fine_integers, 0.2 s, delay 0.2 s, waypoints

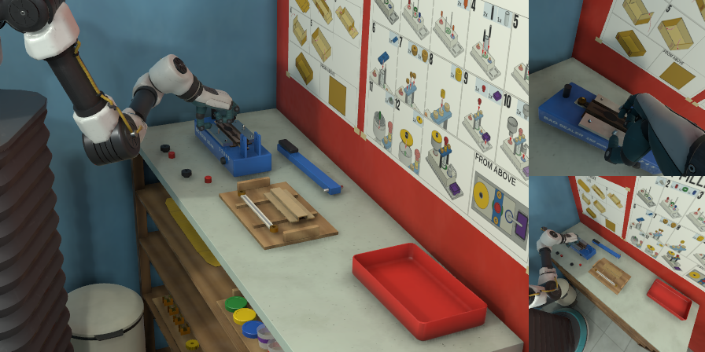R 494 -446 76, 21 -7 -98, 45 -88 16, 21, tips 17 22 106, 17 72 108, 6 44 74, -10 40 66, -21 39 59. Base. Camera -1475 -768 859, 90 9 -42, 10 -99 0
49439,-44554,7586,29227,7290,2813,2122,1697,2165,10627,1708,7209,10755,649,4366,7398,-963,4040,6566,-2139,3928,5949,0,0,0

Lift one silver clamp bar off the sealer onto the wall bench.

49439,-44554,5186,29209,7417,2885,2206,1672,2015,10593,1711,7214,10751,650,4354,7322,-965,4039,6570,-2099,3854,5882,-1,-23,-5
